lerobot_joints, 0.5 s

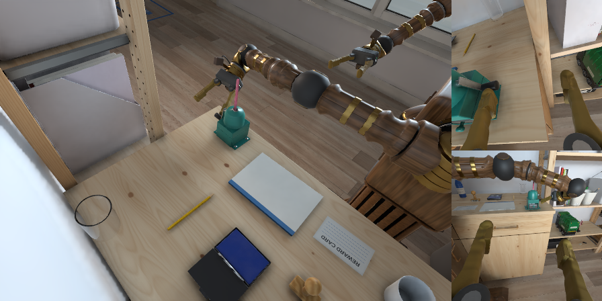R joints 130 45 30 124 61 -36 43, 404 -59 120, 13 98 -14, 95 -16 -25, 100. L joints 96 12 55 39 68 104 115, 618 380 42, -9 86 -50, 100 8 -5, 100. Torso joints 213. Camera 142 822 596, 42 -48 -77, -69 -72 8
{"right_j1.pos": 129.7, "right_j2.pos": 45.1, "right_j3.pos": 30.1, "right_j4.pos": 123.7, "right_j5.pos": 61.1, "right_j6.pos": -36.0, "right_j7.pos": 43.4, "right_grip.pos": 100, "left_j1.pos": 96.4, "left_j2.pos": 11.9, "left_j3.pos": 55.4, "left_j4.pos": 39.3, "left_j5.pos": 67.8, "left_j6.pos": 104.2, "left_j7.pos": 115.3, "left_grip.pos": 100, "t1.pos": 213.3}

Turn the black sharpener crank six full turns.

{"right_j1.pos": 129.7, "right_j2.pos": 45.1, "right_j3.pos": 30.2, "right_j4.pos": 123.7, "right_j5.pos": 61.1, "right_j6.pos": -36.0, "right_j7.pos": 43.4, "right_grip.pos": 100, "left_j1.pos": 98.1, "left_j2.pos": 19.5, "left_j3.pos": 53.7, "left_j4.pos": 40.2, "left_j5.pos": 65.9, "left_j6.pos": 98.7, "left_j7.pos": 110.9, "left_grip.pos": 100, "t1.pos": 213.3}
